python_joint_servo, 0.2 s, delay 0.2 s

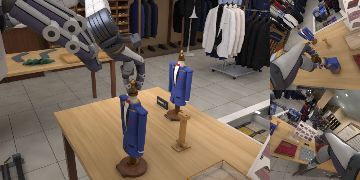R joints 112 100 -79 114 103 -64 -2, 449 -431 1367, 32 11 -94, 89 32 34, 96, tips 15 -12 123, 21 106 124, 4 106 125, -13 107 122, -28 104 102. L joints 107 6 -109 91 79 -97 131, 552 8 1171, 0 0 -100, -66 -75 0, 19, tips 15 -29 125, 24 -63 125, 6 -64 126, -10 -40 66, -21 -39 60. Torso joints 858. Camera 551 -670 1458, 1 92 -40, 100 -1 0
right.servo_j([1.955, 1.740, -1.385, 1.997, 1.801, -1.122, -0.038])
right.gripper.move(0.096)
right.move_thumb(0.015, -0.012, 0.123)
right.move_index(0.021, 0.106, 0.124)
right.move_middle(0.004, 0.106, 0.125)
right.move_ring(-0.013, 0.107, 0.122)
right.move_little(-0.028, 0.104, 0.102)
left.servo_j([1.863, 0.104, -1.894, 1.588, 1.371, -1.701, 2.283])
left.gripper.move(0.019)
left.move_thumb(0.015, -0.029, 0.125)
left.move_index(0.024, -0.063, 0.125)
left.move_middle(0.006, -0.064, 0.126)
left.move_ring(-0.010, -0.040, 0.066)
left.move_little(-0.021, -0.039, 0.060)
torso.move(0.858)

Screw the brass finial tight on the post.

right.servo_j([1.957, 1.738, -1.383, 1.995, 1.800, -1.125, -0.037])
left.servo_j([1.907, 0.336, -1.927, 1.851, 1.144, -1.256, 1.671])
left.gripper.move(0.001)
left.move_thumb(0.016, -0.041, 0.121)
left.move_index(0.023, -0.058, 0.123)
left.move_middle(0.006, -0.058, 0.123)
left.move_ring(-0.010, -0.040, 0.062)
left.move_little(-0.020, -0.039, 0.056)
torso.move(0.857)
